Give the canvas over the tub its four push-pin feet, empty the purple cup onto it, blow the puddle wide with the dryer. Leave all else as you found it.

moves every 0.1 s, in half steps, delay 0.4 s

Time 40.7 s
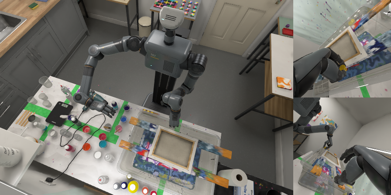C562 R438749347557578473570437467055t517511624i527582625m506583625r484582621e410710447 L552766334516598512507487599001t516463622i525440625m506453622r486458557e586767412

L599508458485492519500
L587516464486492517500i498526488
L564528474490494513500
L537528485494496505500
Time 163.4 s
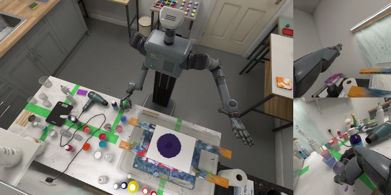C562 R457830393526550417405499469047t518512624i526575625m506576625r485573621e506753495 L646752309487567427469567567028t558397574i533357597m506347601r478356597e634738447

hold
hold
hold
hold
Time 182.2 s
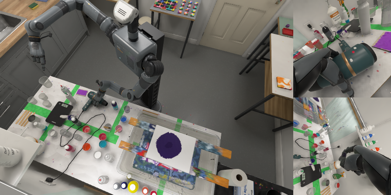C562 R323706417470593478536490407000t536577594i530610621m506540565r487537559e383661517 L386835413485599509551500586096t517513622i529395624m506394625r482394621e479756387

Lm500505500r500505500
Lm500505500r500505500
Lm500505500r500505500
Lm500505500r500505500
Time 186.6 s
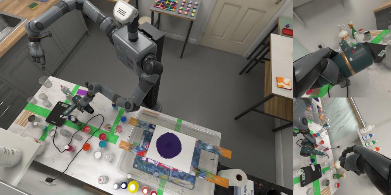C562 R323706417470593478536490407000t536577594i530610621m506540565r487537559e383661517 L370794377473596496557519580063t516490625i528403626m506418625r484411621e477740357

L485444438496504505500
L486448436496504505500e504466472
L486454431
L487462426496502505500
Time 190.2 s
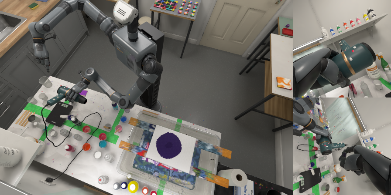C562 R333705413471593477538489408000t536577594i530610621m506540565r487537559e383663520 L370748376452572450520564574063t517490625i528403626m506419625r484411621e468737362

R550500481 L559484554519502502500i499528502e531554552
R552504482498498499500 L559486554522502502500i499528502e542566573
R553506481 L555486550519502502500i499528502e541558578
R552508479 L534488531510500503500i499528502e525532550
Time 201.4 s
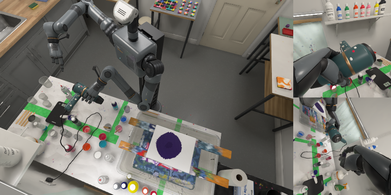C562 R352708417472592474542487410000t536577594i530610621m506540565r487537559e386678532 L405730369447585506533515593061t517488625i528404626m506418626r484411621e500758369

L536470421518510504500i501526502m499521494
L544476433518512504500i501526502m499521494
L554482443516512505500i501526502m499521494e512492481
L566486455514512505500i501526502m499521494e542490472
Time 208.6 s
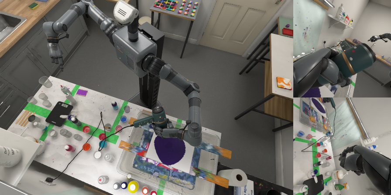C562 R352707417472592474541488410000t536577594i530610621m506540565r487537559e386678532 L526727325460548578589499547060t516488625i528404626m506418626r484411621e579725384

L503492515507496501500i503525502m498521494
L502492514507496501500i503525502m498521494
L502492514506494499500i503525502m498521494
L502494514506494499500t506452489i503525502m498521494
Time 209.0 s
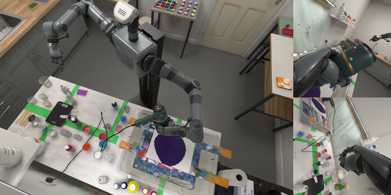C562 R352707417472592474541488410000t536577594i530610621m506540565r487537559e386678532 L528727328458548577586496550060t516488625i528404626m506418626r484411621e580725389

L503494515507496501500i503525502m498521494
L501494511i503525502m498521494
Li503525502m498521494
Li503525502m498521494
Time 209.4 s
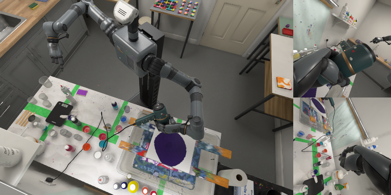C562 R352707417472592474541488410000t536577594i530610621m506540565r487537559e386678532 L528725332455544577584493553060t516488625i528404626m506418626r484411621e582724393

Li503525502m498521494
Li503525502m498521494
L502496507502498501500i503525502m498521494
L504494511504496501500i503525502m498521494
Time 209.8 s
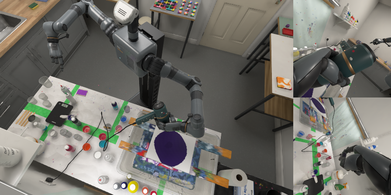C562 R352707417472592474541488410000t536577594i530610621m506540565r487537559e386678532 L528725334454542578584491554060t516488625i528404626m506418626r484411621e582724394

L507494513504494501500i503525502m498521494
L507496513503494500500i503525502m498521494
L510498510i503525502m498521494
L512500504497498498500i503525502m498521494
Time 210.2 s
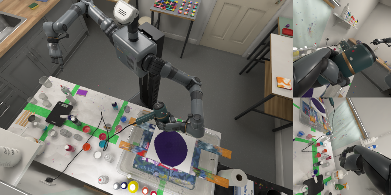C562 R352707417472592474541488410000t536577594i530610621m506540565r487537559e386678532 L528725334453541578583490555060t516488625i528404626m506418626r484411621e582724395

L513502500495498496500i503525502m498521494
L511502499494498498500i503525502m498521494
L506502495493500499500i503525502m498521494
L502504491493502499500i503525502m498521494
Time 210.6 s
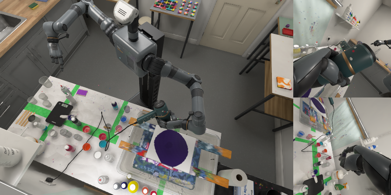C562 R352707417472592474541488410000t536577594i530610621m506540565r487537559e386678532 L530724336451540577581488557060t516488625i528404626m506418626r484411621e583724398

L499504489493504499500i503525502m498521494
L497504488492506501500i503525502m498521494
L497504488492506501500i503525502m498521494
L497504488492506501500i503525502m498521494
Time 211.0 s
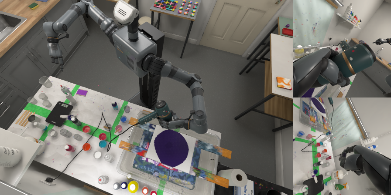C562 R352707417472592474541488410000t536577594i530610621m506540565r487537559e386678532 L532725336451545575580489559060t516488625i528404626m506418626r484411621e583724398

L498504486492506504500i503525502m498521494
L498502486492504504500i503525502m498521494
L500502487493504502500i503525502m498521494
L499504489493506502500i503525502m498521494
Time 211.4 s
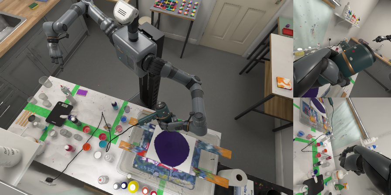C562 R352707417472592474541488410000t536577594i530610621m506540565r487537559e386678532 L532727333454549575582492556060t516488625i528404626m506418626r484411621e582724396

L499504489493506502500i503525502m498521494
L500502487495504504500i503525502m498521494
L503502492496502502500i503525502m498521494
L506502499497500500500i503525502m498521494
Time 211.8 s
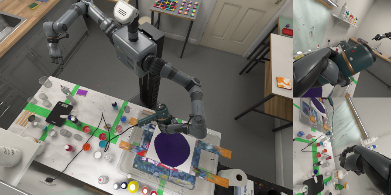C562 R352707417472592474541488410000t536577594i530610621m506540565r487537559e386678532 L531728330457552574585496553060t516488625i528404626m506418626r484411621e581725391

L508500506496498499500i503525502m498521494
L510498510497496498500i503525502m498521494
L510496513501494498500i503525502m498521493
L507496513504494498500i503525502m498521493
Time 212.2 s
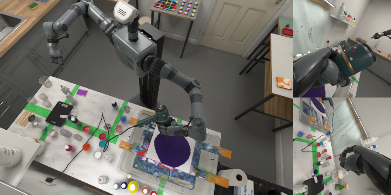C562 R352707417472592474541488410000t536577594i530610621m506540565r487537559e386678532 L532729328458554573586498550060t516488625i528404626m506418626r484411621e580726389

L503494512504494498500i503525502m498521494e508492519
L502492514506494499500i503525502m498521494
L502492514506494499500i503525502m498521494
L500492513507494501500i503525502m498521494
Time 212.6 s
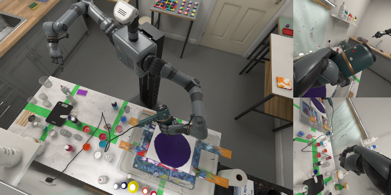C562 R352707417472592474541488410000t536577594i530610621m506540565r487537559e386678532 L533730329457556571585497553060t516488625i528404626m506418626r484411621e581726392

L500492513507496501500i503525502m498521494
L501492511506496499500i503525502m498521494
L500492510504496501500i503526502m498521494
L497492508506498502500i503526502m498521494
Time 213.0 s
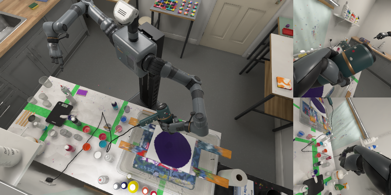C562 R352707417472592474541488410000t536577594i530610621m506540565r487537559e386678532 L534729332455553572582494556060t516488625i528404626m506418626r484411621e582724396

L493492502505500504500i503525502m498521494
L490494497504502505500i503525502m498521494
L486494492504504505500i503526502m498521494
L485494491502506504500i503526502m498521494
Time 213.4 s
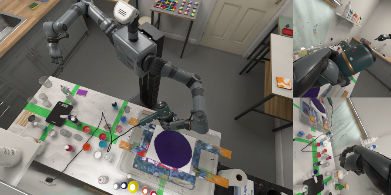C562 R352707417472592474541488410000t536577594i530610621m506540565r487537559e386678532 L534727335453550573580490559060t516487625i528404626m506418626r484411621e583724399

L482496491501506506500i503526502m498521494
L483496492501504506500i503526502m498521494
L489496494502502504500i503526502m498521494
Li503526502m498521494
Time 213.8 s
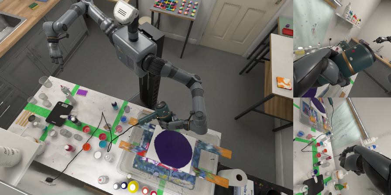C562 R352707417472592474541488410000t536577594i530610621m506540565r487537559e386678532 L531726334453546575582490557060t516487625i528404626m506418626r484411621e582724396

Li503526502m498521494
Li503526502m498521494
Li503526502m498521494
Li503526502m498521494
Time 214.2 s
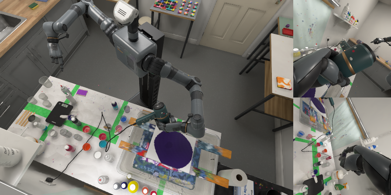C562 R352707417472592474541488410000t536577594i530610621m506540565r487537559e386678532 L528725333454544577583492554060t516487625i528404626m506418626r484411621e582724393

Li503526502m498521494
Li503526502m498521494
Li503526502m498521494
Li503526502m498521494
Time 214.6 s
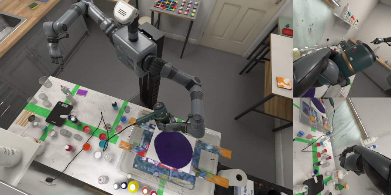C562 R352707417472592474541488410000t536577594i530610621m506540565r487537559e386678532 L528725333454543577583492554060t516487625i528404626m506418626r484411621e582724393

Li503526502m498521494
Li503526502m498521494
Li503526502m498521494
Li503526502m498521494
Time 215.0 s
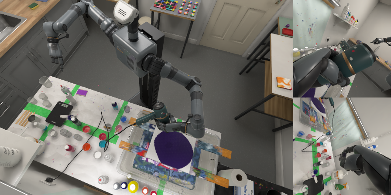C562 R352707417472592474541488410000t536577594i530610621m506540565r487537559e386678532 L528725333454544577583492554060t516487625i528404626m506418626r484411621e582724393

Li503526502m498521494
L500496500499502502500i503526502m498521494e491514495
Li503526502m498521494e477538490
Li503526502m498521494e469552488
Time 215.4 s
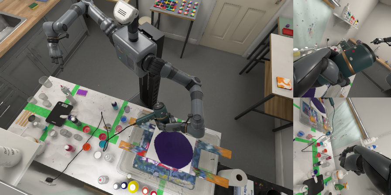C562 R352707417472592474541488410000t536577594i530610621m506540565r487537559e386678532 L528725333454544577583492554060t516487625i528404626m506418626r484411621e582724393

Li503526502m498521494e464554487
L490498500500500500500i503526502m498521494e469540484
L455492493505504494500i503526502m498521494e487510475
L420486489510506490500i503526502m498521494
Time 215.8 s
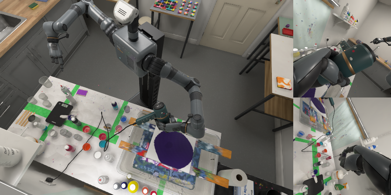C562 R352707417472592474541488410000t536577594i530610621m506540565r487537559e386677532 L528725333454544578584492554060t516487625i528404626m506418626r484411621e580728392

L406484487510506487500i503526502m498521494
L403486491507502488500i503526502m498521494
L404488493503498490500i503526502m498521494
L407488496499496492500i503526502m498521494
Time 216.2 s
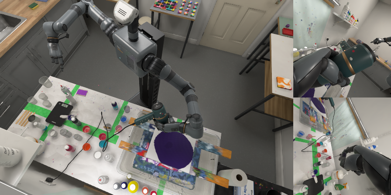C562 R352707417472592474541488410000t536577594i530610621m506540565r487537559e386678532 L524725332456543579584489553060t516487625i528404626m506418626r484411621e574735388

L407488499493492492500i503526502m498521494
L406488500489488494500i503526502m498521494
L406490503488486496500i503526502m498521494
L406490503486484495500i503526502m498521494
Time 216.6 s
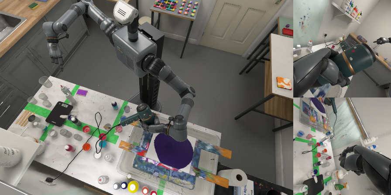C562 R352707417472592474541488410000t536577594i530610621m506540565r487537559e386678532 L503722330462542583584478550060t516487625i528404626m506418626r484411621e573732379

L405490505486484495500i503526502m498521494
L406490503486484495500i503526502m498521494
L406490503485484496500i503526502m498521494e492460458
L406490503485484496500i503526502m498521494e488452453
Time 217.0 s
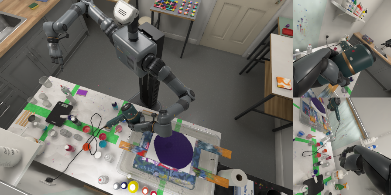C562 R352707417472592474541488410000t536577594i530610621m506540565r487537559e386678532 L483721329460549577579476556060t516487625i528404626m506418626r484411621e570730372

L408490504485484496500i503526502m498521494
L406488503485484496500i503526502m498521494
L405488505485484496500i503526502m498521494
L405490505485484496500i503526502m498521494
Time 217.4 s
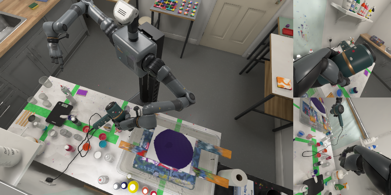C562 R352707417472592474541488410000t536577594i530610621m506540565r487537559e386677532 L459719330455560566570478568060t516487625i528404626m506418626r484411621e568720360

L410492508485484496500i503526502m498521494
L417494512482484496500i503526502m498521494e438458449
L428498525481484498500i503526502m498521494
L436504539483484499500i503526502m498521494
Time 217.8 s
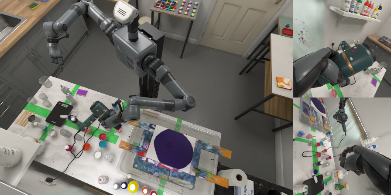C562 R352707417472592474541488410000t536577594i530610621m506540565r487537559e386677532 L439718331452568555561481577060t516487625i528404626m506418626r484411621e560705347

L447510555480486500500i503526502m498521494
L455514564480488500500i503526502m498521494
L468514564482490501500i503526502m498521494
L479516562483492502500i503526502m498521494e434568500
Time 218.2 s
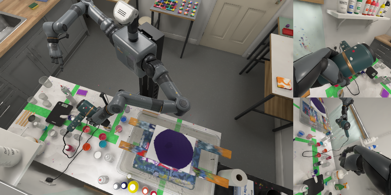C562 R352707417472592474541488410000t536577594i530610621m506540565r487537559e386678532 L421719334450576541552488585060t516487625i528404626m506418626r484411621e546702337

L482516562483492502500i503526502m498521494e416626523
L480520571482490501500i503526502m498521494e396634539
L476526583480486500500i503526502m498521494e395582530
L473528590477486500500i503526502m498521494
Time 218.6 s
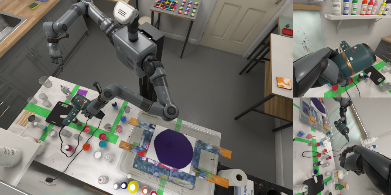C562 R352707417472592474541488410000t536577594i530610621m506540565r487537559e386678532 L413722346448581528545498590060t516488625i528404626m506418626r484411621e534708333

R504500501 L474526592477488500500i503526502m498521494
R512502497 L476528590477488500500i503526502m498521494
R519502492 L476526586477488500500i503526502m498521494
R520504490 L479520572482492501500i503526502m498521494e416520546
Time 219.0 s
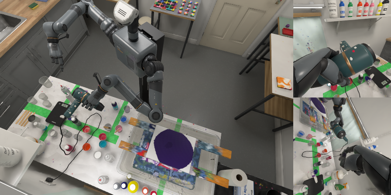C562 R352707417472592475541488410000t536577594i530610621m506540565r487537559e386678532 L408727361446583513537509593060t516488625i528404626m506418626r484411621e514731339

R520504490 L484516556486494502500i503526502m498521494e459578592
R522504492 L487514546490494500500i503526502m498521494e482594610
R526504490 L490516548490492500500i503526502m498521494e485572607
R538506484499498502500 L484520566483492502500i503526502m498521494e478556612
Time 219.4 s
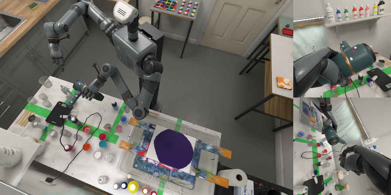C562 R354708416472592474541488410000t536577594i530610621m506540565r487537559e386677532 L402734380447584493528525593060t516488625i528404626m506418626r484411621e491735345

R548512477 L479522575482490501500i503526502m498521494e476540608
R548514477 L485512549487494500500i503526502m498521494e484518566
R547516478 L496502515i503526502m498521494
R542518479 Li503526502m498521494
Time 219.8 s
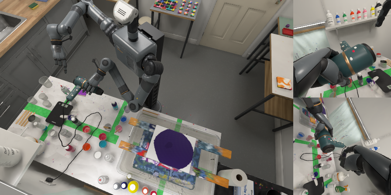C562 R359709413471592475541488410000t536577594i530610621m506540565r487537559e386676531 L398739392448583481522535591060t516488625i528404626m506418626r484411621e483753372

R535520481 L505496494500500503500i503526502m498521494
R528522487 Li503526502m498521494
R522522494 Li503526502m498521494
R520522498 Li503526502m498521494
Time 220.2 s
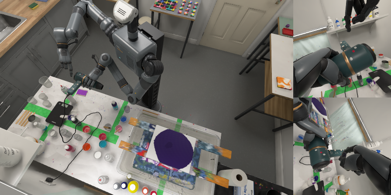C562 R368712409471592474542488410000t536577594i530610621m506540565r487537559e386674530 L395742401450582472519542589060t516488625i528404626m506418626r484411621e480756381

R518522496 Li503526502m498521494
R511512496 Li503526502m498521494
Li503526502m498521494
Li503526502m498521494
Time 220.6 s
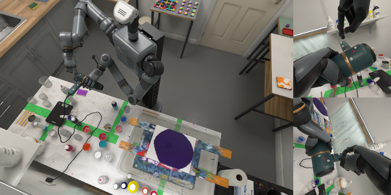C562 R374717406471592475542488410000t536577594i530610621m506540565r487537559e385672528 L396742400449582473519541589060t516488625i528404626m506418626r484411621e481756381

Li503526502m498521494
Li503526502m498521494
Li503526502m498521494
Li503526502m498521494
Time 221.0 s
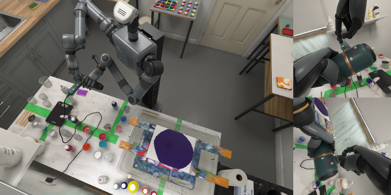C562 R376720405471592474542488410000t536577594i530610621m506540565r487537559e385672528 L396742400449582473519541589060t516488625i528404626m506418626r484411621e481756381

Li503526502m498521494
R503500500 Li503526502m498521494
R503500500 L504496501i503526502m498521494
Li503526502m498521494
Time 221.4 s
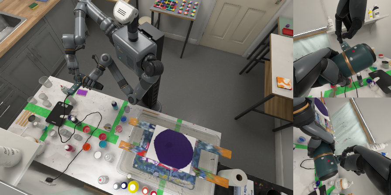C562 R376720405471592474542488410000t536577594i530610621m506540565r487537559e385672528 L396742401449582473519541589060t516488625i528404626m506418626r484411621e481756381

Li503526502m498521494
Li503526502m498521494
Li503526502m498521494
R498508499 Li503526502m498521494
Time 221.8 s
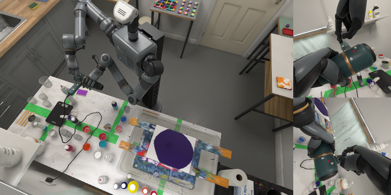C562 R376720405471592474542488410000t536577594i530610621m506540565r487537559e385672528 L396741400449582473519541589060t516488625i528404626m506418626r484411621e481756381

R491524495 Li503526502m498521494
R488532493 Li503526502m498521494
R491532493 Li503526502m498521494
R494522495 Li503526502m498521494
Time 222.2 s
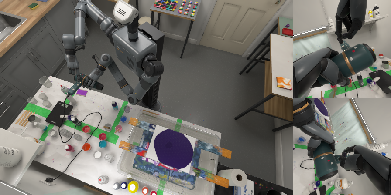C562 R376720405471592474542488410000t536577594i530610621m506540565r487537559e385672528 L396741400449582473519541589060t516488625i528404626m506418626r484411621e481756381

Li503526502m498521494
R500502497 Li503526502m498521493
R499500489i500498501 Li503526502m498522493
R496498479 Li503526502m498522493
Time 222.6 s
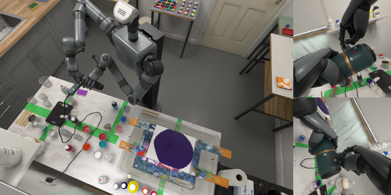C562 R374727404471592474542488410000t536577594i530611620m506540565r487537559e384669525 L396742400450582473519541589060t516488625i528404626m506418626r484411621e481756381

R493496477503500500500 Li503526502m498522493
R493496477 Lt505452489i503526502m498522493
R494496478 Li503526502m498522493
R495496481 Li503526502m498522493
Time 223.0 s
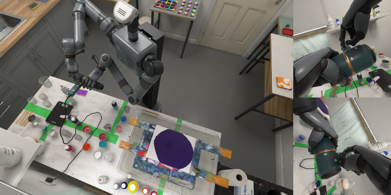C562 R374727402471592473542487410000t536577594i530611620m506540565r487537559e383666522 L396742400450583474519540590060t517487625i528404626m506417626r484411621e481756381

R496494482 Li503526502m498522493
R495494486i500499500 Li503527502m498522493
Li503527502m498522493
R503492502 L502496501i503527502m498522493
